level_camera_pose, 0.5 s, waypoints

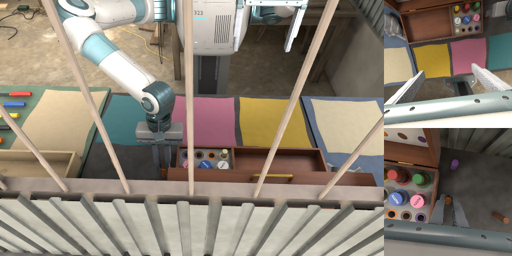R -96 725 439, -1 98 -21, -100 0 3, 17. L 186 410 628, 0 100 0, -100 0 3, 128. Base. Camera 784, -1 77 64, 100 1 0
R476681360499598479400500503017 L546602407500600500400500503128 B500500500

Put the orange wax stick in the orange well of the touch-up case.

R485662363499598479400500503014
